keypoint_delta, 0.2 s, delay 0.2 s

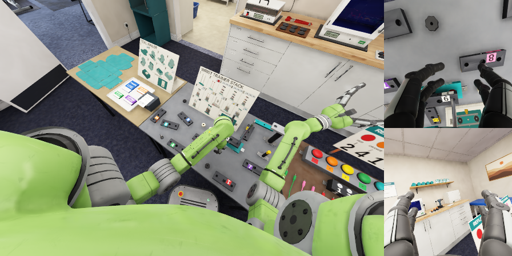R 656 366 312, 90 -37 23, 32 21 -92, 126, tips 18 -74 147, 18 74 147, -18 74 147, -18 -74 147. L 139 722 288, 2 100 4, -67 -1 74, 65, tips 19 66 146, 18 -15 147, -18 -15 147, -18 65 146. Base. Camera 807, 0 86 50, 100 0 0

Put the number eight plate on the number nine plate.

R500500500t500500500i500500500m500500500r500500500 L473503516470501462528497537i500499500m500500500r500500500 B500500500
